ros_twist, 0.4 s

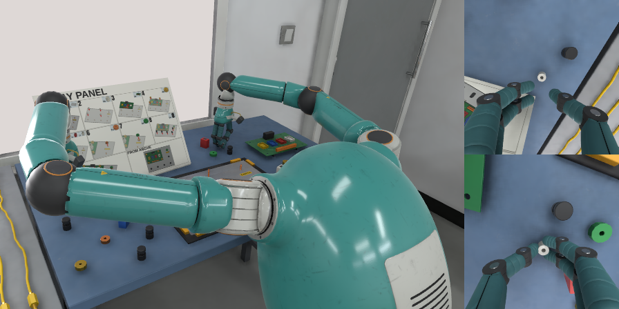R 646 -122 17, 0 1 -100, -34 94 1, 4, tips 0 -11 145, 12 9 146, -12 10 147. L 505 467 63, 1 0 -100, -34 94 -1, 21, tips 0 19 146, 12 -18 146, -12 -18 147. Base. Camera -380 619 623, 70 -54 -46, -58 -81 8

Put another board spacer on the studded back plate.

right_twist: {linear: {x: -0.031, y: 0.031, z: 0.086}, angular: {x: 0.01, y: -0.02, z: 0.00}}
right_gripper: {position: 0.000}
right_thumb: {thumb_x: 0.000, thumb_y: 0.000, thumb_z: 0.000}
right_index: {index_x: 0.000, index_y: 0.000, index_z: 0.000}
right_middle: {middle_x: 0.000, middle_y: 0.000, middle_z: 0.000}
left_twist: {linear: {x: 0.000, y: 0.000, z: 0.000}, angular: {x: 0.00, y: 0.00, z: 0.00}}
left_gripper: {position: 0.021}
left_thumb: {thumb_x: 0.000, thumb_y: 0.000, thumb_z: 0.000}
left_index: {index_x: 0.000, index_y: 0.000, index_z: 0.000}
left_middle: {middle_x: 0.000, middle_y: 0.000, middle_z: 0.000}
cmd_vel: {linear: {x: 0.000, y: 0.000}, angular: {z: 0.000}}
